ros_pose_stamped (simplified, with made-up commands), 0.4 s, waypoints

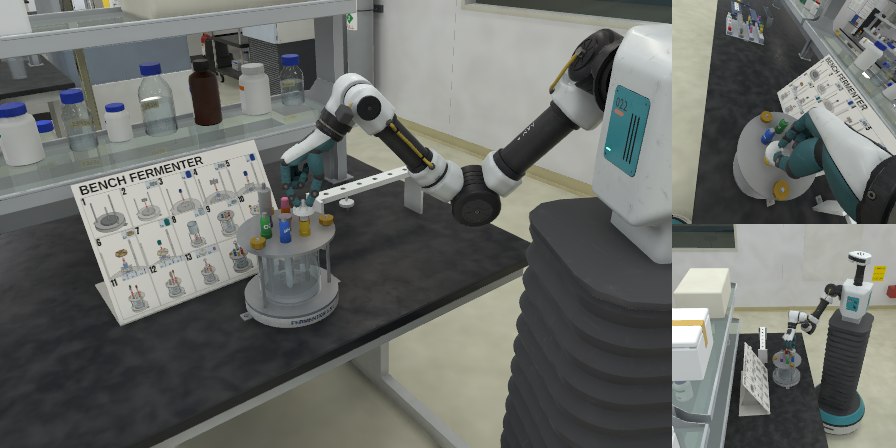R 527 -274 243, 2 21 -98, 100 -8 0, 1, tips 15 35 123, 16 58 124, 7 44 73, -10 40 65, -22 39 59. Base. Camera 517 725 710, -5 -88 -46, -100 7 -4
pose: {position: {x: 0.5268, y: -0.2741, z: 0.2431}, orientation: {x: -0.730, y: -0.676, z: -0.077, w: 0.071}}
gripper: {position: 0.0010}
thumb: {thumb_x: 0.0153, thumb_y: 0.0346, thumb_z: 0.1234}
index: {index_x: 0.0160, index_y: 0.0576, index_z: 0.1244}
middle: {middle_x: 0.0066, middle_y: 0.0436, middle_z: 0.0729}
ring: {ring_x: -0.0096, ring_y: 0.0403, ring_z: 0.0649}
little: {little_x: -0.0215, little_y: 0.0393, little_z: 0.0585}
base: {forward: 0.0000, left: 0.0000, turn_left: 0.000}

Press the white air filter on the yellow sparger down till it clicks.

pose: {position: {x: 0.5254, y: -0.2737, z: 0.2330}, orientation: {x: -0.730, y: -0.676, z: -0.076, w: 0.072}}
gripper: {position: 0.0067}
thumb: {thumb_x: 0.0152, thumb_y: 0.0312, thumb_z: 0.1248}
index: {index_x: 0.0153, index_y: 0.0626, index_z: 0.1258}
middle: {middle_x: 0.0056, middle_y: 0.0435, middle_z: 0.0738}
ring: {ring_x: -0.0096, ring_y: 0.0403, ring_z: 0.0665}
little: {little_x: -0.0210, little_y: 0.0389, little_z: 0.0598}
base: {forward: 0.0000, left: 0.0002, turn_left: 0.000}
